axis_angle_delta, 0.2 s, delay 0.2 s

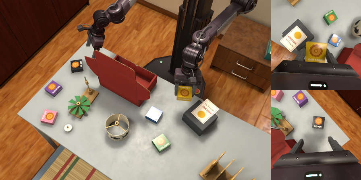R 498 -187 120, 38 -12 -92, -36 -93 -3, 88. L 353 325 156, 26 20 -94, 66 -75 2, 63. Base. Camera 897 622 1205, -33 -38 -87, -74 68 -2

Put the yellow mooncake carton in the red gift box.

right position: 2.6 -1.5 -0.8; rotation: 0.16 0.60 -0.78 6.2
left position: 4.1 -9.0 -1.2; rotation: 0.08 -0.10 -0.99 10.3; gripper: 5.5
base: 0.0 0.0 0.0
